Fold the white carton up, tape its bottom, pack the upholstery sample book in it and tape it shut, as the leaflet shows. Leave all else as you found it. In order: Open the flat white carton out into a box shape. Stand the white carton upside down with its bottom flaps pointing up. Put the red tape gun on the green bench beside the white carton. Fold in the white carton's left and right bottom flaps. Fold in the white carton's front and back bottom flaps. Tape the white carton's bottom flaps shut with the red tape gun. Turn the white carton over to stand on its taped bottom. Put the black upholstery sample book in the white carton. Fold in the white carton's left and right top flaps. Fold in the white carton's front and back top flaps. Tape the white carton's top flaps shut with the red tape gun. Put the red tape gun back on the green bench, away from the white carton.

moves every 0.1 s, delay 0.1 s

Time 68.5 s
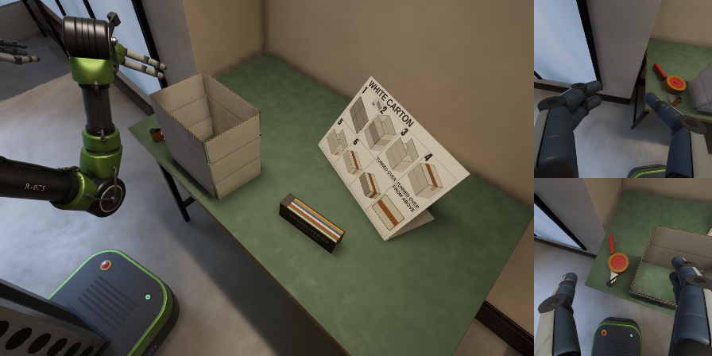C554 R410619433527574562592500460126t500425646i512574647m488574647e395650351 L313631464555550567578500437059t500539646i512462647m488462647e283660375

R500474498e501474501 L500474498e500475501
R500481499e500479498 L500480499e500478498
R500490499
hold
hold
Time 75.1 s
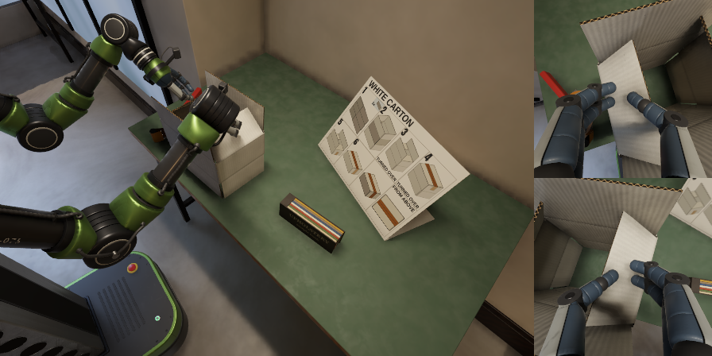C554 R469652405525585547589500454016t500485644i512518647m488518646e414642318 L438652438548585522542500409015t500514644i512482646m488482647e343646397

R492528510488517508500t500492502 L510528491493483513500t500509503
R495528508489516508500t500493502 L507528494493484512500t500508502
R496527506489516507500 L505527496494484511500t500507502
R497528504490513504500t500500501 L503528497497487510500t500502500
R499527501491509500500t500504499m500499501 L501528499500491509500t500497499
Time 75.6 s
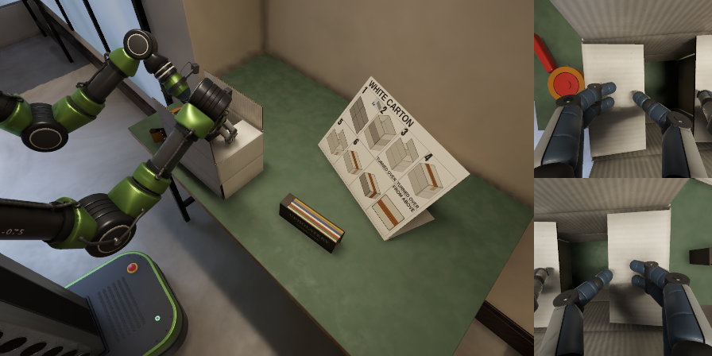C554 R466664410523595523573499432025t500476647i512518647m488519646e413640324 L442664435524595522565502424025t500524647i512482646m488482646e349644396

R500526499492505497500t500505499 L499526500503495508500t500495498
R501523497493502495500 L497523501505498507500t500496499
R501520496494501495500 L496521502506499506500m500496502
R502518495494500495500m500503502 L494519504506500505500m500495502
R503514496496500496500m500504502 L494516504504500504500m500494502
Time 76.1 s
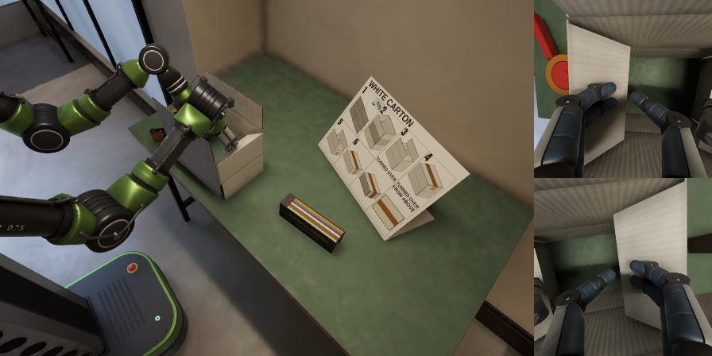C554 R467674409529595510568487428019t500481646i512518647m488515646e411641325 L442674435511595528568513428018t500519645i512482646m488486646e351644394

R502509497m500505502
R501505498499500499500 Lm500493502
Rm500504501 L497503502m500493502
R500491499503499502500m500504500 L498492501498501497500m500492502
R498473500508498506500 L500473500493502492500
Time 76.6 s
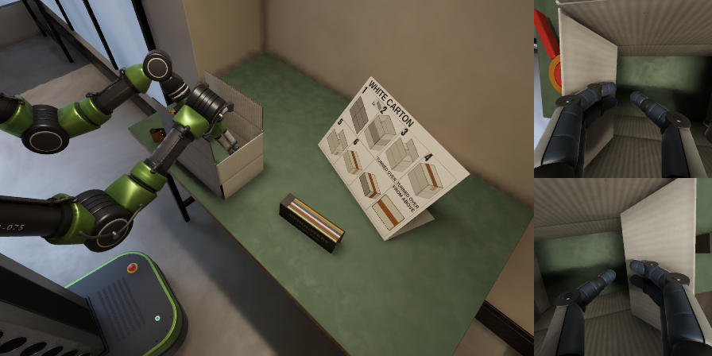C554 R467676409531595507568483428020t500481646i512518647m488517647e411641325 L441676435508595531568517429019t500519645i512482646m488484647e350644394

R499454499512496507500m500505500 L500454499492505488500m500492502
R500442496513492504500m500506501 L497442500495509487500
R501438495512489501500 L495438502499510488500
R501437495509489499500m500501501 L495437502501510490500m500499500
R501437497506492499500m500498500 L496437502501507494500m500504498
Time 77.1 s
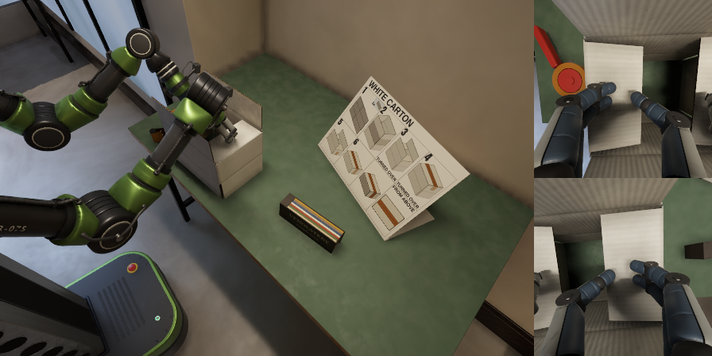C554 R467656409524594525575498434022t500481646i512518647m488521647e415639324 L441656436526594523562502422023t500519645i512482646m488477648e351643397

R501438498503496499500m500497499 L498438501501504497500m500505498
R500449499 L499449500
R499469499 L499469499
hold
hold
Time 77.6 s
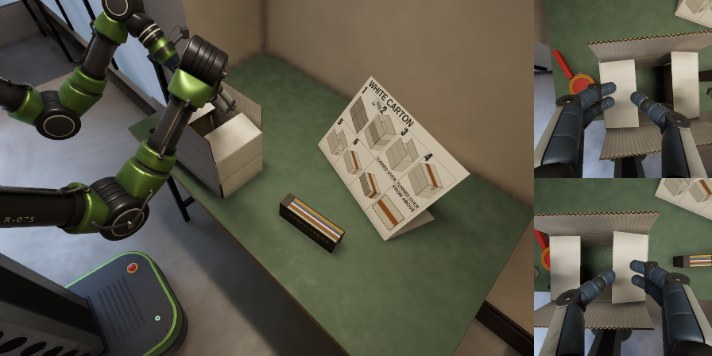C554 R467635408524592530578500438020t500481646i512518647m488519646e420635329 L441635436531592522558500419020t500519645i512482646m488481647e357639402

hold
hold
R500500499
hold
hold
R499499498
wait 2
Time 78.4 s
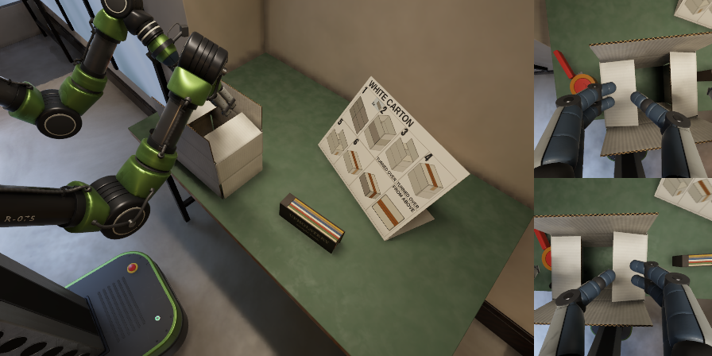C554 R467635408524592530578500438020t500481646i512518647m488518646e421635329 L441635436531592522558500419020t500519645i512482646m488481647e357639402

hold
R501520502501498500500 L502520500
R504541504501496499500 L504540500501500499500
R505557505501495499500 L506556500501500498500
R506558505501496499500 L506558500501499498500
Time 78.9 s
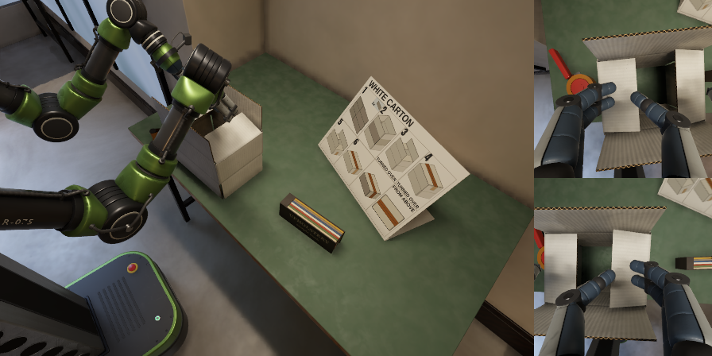C554 R468646409523592531581500441020t500481646i512518647m488518646e418637326 L442646436532592523558500419020t500519645i512482646m488481647e353642399

R504552505499501501500 L505552499499495501500
R501545505496506502500 L505545498497491505500
R499536505492511503500 L505537498496487508500
R498533504490512503500 L504532498497487510500
R498530502489510500500 L502530498501490511500
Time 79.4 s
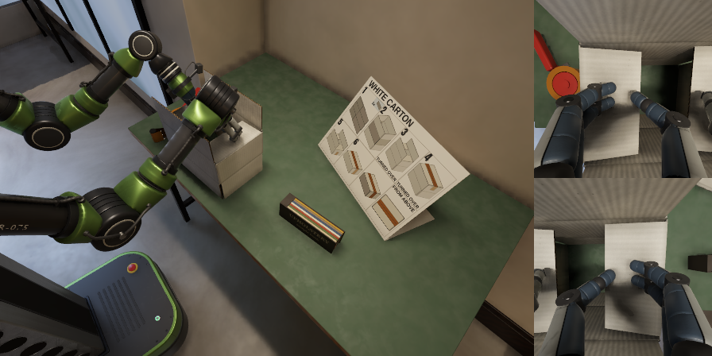C554 R469665411523595522575498434020t500481646i512518647m488518646e416638326 L445665436521595523568502427020t500519645i512482646m488482646e351644396

R499529500489506495500m500500501 L500528500505494511500
R501525498490503492500 L498525501508497510500
R502522496491501491500 L496521502508499509500
R504518495492500491500m500504502 L494518503508500508500m500498501
R505517494493500492500 L494517504508500507500m500497502
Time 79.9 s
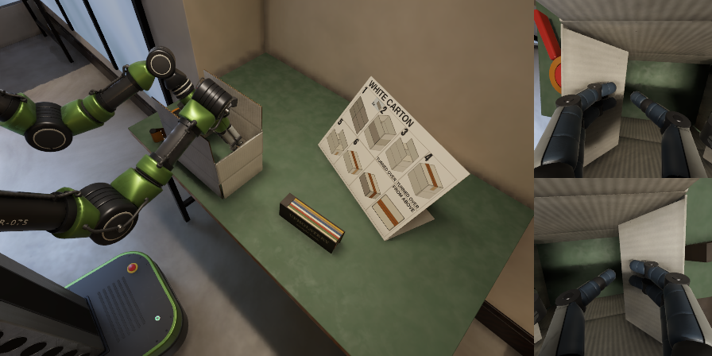C554 R470676411533594506570480432019t500481646i512518647m488515646e413638328 L444676437505594533571520432019t500519645i512482646m488484646e353643394

R504512495m500505502 L495512504
R502506497498500498500 L497507502503500502500m500496502
R501502498m500505501 Lm500496501
Rm500505501 Lm500495501
Rm500506501
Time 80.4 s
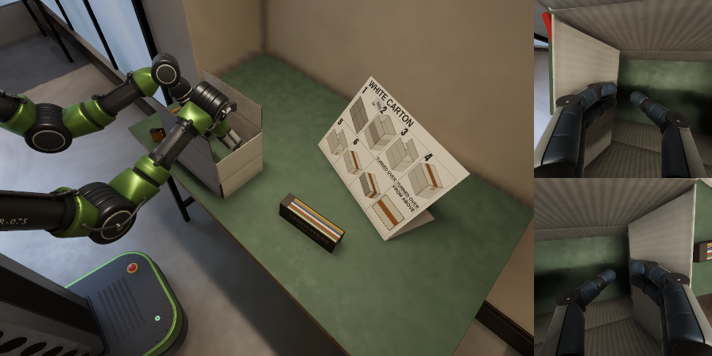C554 R471679410537593502569474433019t500481646i512518647m488516647e412639328 L443679438501593538570526433019t500519645i512482646m488484647e353643393

Lm500495501
Lm500495501
Lm500495501
R500498499502500501500 L499498500499501499500
R499487500506500505500m500506500 L500487499494501495500m500494500
R497475502510499510500 L501475497490501490500
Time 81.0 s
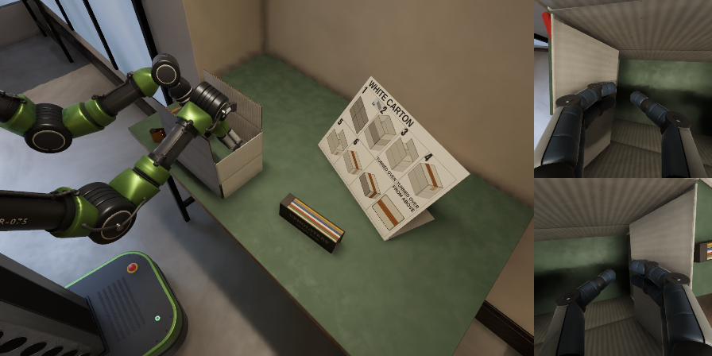C554 R471679410537593503569475432020t500481646i512518647m488517647e412639328 L443679437501593537569526433019t500519645i512482646m488483647e353643394

R497463502513498511500 L501463497489502486500
R497456500514495510500 L500457497490504486500m500494501
R499450498513492505500 L498450499494508487500
R501445496512490502500 L497445501498510488500
R502442496510490499500m500500501 L497442502501510490500m500501500
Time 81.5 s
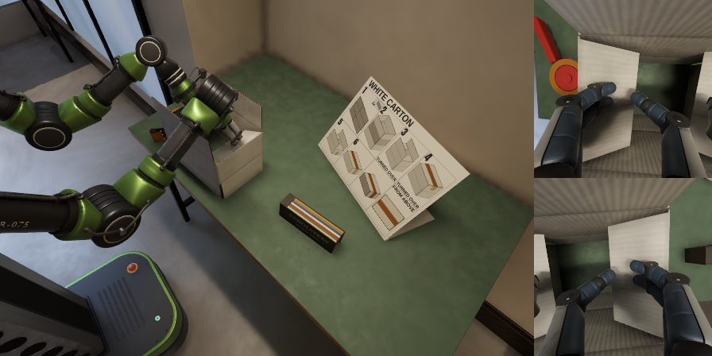C554 R470662411524595521575496434022t500481646i512518647m488522647e416638326 L444662436521595524568504427022t500519645i512482646m488478647e351643397

R502441496507492499500m500496500 L497442502502507493500m500504500
R500441498 L498442500
R500444499 L498445500500502499500
R499461499 L498461500
R499480499500500500500 L499480500
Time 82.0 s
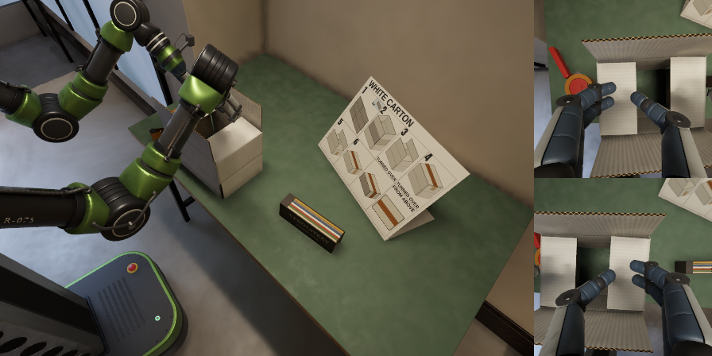C554 R471637410523592531581500441021t500481646i512518647m488519647e423633330 L443637437530592523561500421020t500519645i512482646m488481647e358639402

hold
hold
hold
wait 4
R498499500
hold
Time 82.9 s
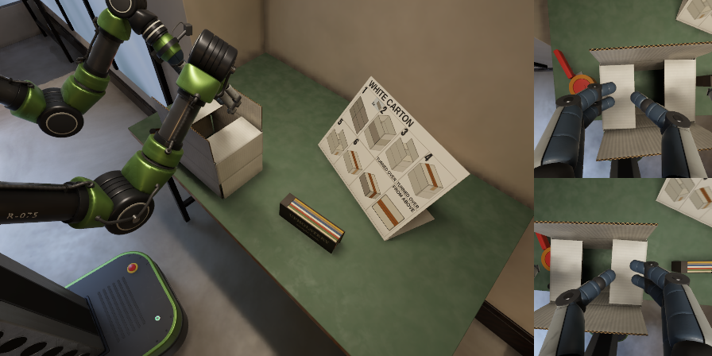C554 R471635410523592531581500441020t500481646i512518647m488519647e423632331 L443635437530593523561500421020t500519645i512482646m488481647e359638403

hold
hold
R501499518499499501500 L489500483502504497500
R503499536498498501500 L480500466504507493500
R504498551498497501500 L472501453505510491500
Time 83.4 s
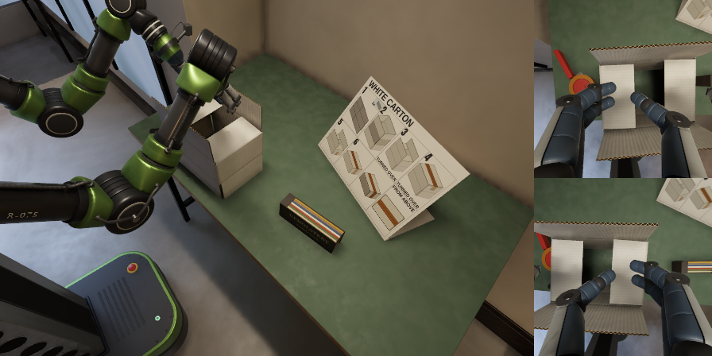C554 R471635413522593530581500441020t500481646i512518647m488519647e424629334 L442635434532592523560500420020t500519645i512482646m488481647e355641400

R503497554498496501500 L471500451506510490500
R503497555498496501500 L471500451505510491500
R503497555498497502500 L472501451505510491500
R504499553498497501500 L473502452505511491500
R504502549498497501500 L474505455505510490500
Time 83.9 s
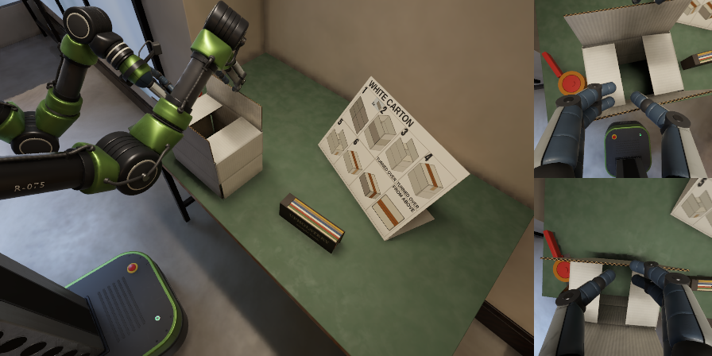C554 R472634437518595527584500446020t500481646i512518647m488519647e429613350 L430635413548584525547499412020t500519645i512482646m488481647e337649386

R501511535 L480514466505508489500
R499522520 L486524478506505488500
R498532506 L493533489506502487500
R497534499 L497535496506501487500
R492523491503500499500 L503525504505500488500
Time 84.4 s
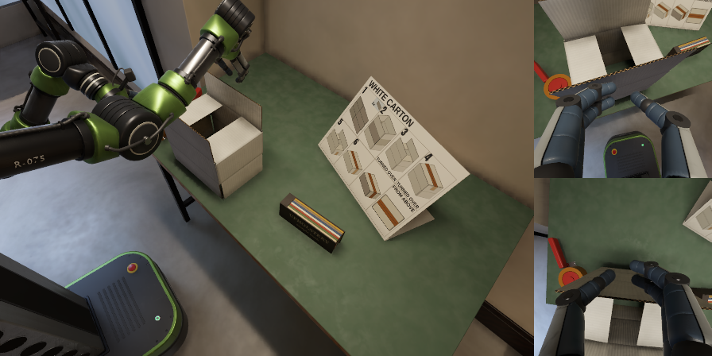C554 R473642449516595526585500448020t500481646i512518647m488519647e430606355 L424643402564572527539500408020t500519645i512482646m488481647e313652375

R486510484505499497500 L509510510504500490500
R482500480507500496500 L514500515503500493500
R480499479507500496500 L516498517502500495500
R481500479507500496500 L517500517
R481502479507500495500 L518501519
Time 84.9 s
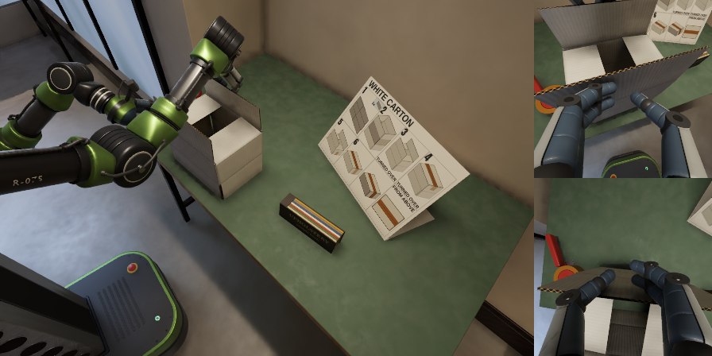C554 R467646443521592534585500448020t500481646i512518647m488519647e422622346 L429648407573562530538500408019t500519645i512485646m488481647e312652375

R483505479507499494500 L519503519i500496502
R484507480507499494500 L518504520i500493503
R487509480506499493500t500499500m500498499 L515506520i500492503
R489510481506500492500 L511509520i500490503
R492511481505499491500m500496499 L505512519i500490503
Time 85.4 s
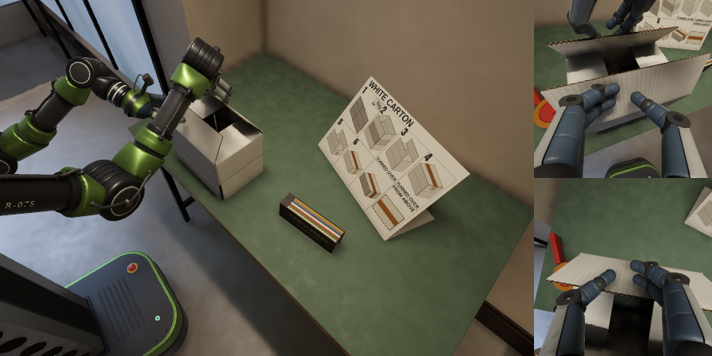C554 R461648436528586543585498448021t500481646i512518647m488521648e416632337 L435649415573561530538500408017t500519645i512487645m488484646e319652378

R494512482505499490500 L500516519i500491503
R497512482506499489500m500496499 L497517517m500493502
R499513483507499488500m500496499 L496518516i500494502m500490503
R500513484508499487500m500497499 L495518513m500487505
R501513485509498487500m500499499 L495518511i500501500m500484506
